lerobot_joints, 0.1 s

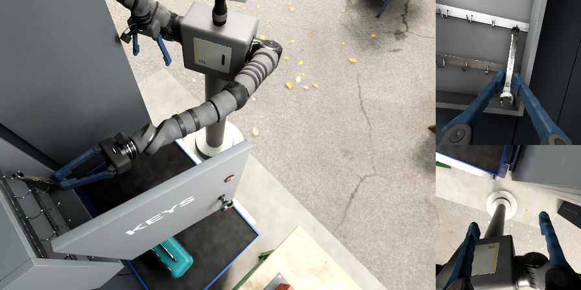R joints -20 139 67 112 -75 120 -157, 315 -171 346, 0 0 -100, 0 -100 0, 124. L joints 108 -3 -106 36 -25 -15 -34, 874 -112 469, 84 -48 27, -50 -87 1, 14. Camera 932 301 1093, -42 -12 -90, -35 94 4
{"right_j1.pos": -20.5, "right_j2.pos": 139.4, "right_j3.pos": 66.8, "right_j4.pos": 112.3, "right_j5.pos": -75.2, "right_j6.pos": 119.7, "right_j7.pos": -156.7, "right_grip.pos": 100, "left_j1.pos": 108.0, "left_j2.pos": -3.5, "left_j3.pos": -105.6, "left_j4.pos": 36.0, "left_j5.pos": -25.3, "left_j6.pos": -15.4, "left_j7.pos": -34.2, "left_grip.pos": 11}

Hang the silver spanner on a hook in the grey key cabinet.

{"right_j1.pos": -20.5, "right_j2.pos": 139.4, "right_j3.pos": 66.8, "right_j4.pos": 112.3, "right_j5.pos": -75.2, "right_j6.pos": 119.7, "right_j7.pos": -156.7, "right_grip.pos": 100, "left_j1.pos": 107.9, "left_j2.pos": -3.7, "left_j3.pos": -105.3, "left_j4.pos": 35.5, "left_j5.pos": -25.8, "left_j6.pos": -15.1, "left_j7.pos": -34.0, "left_grip.pos": 24}
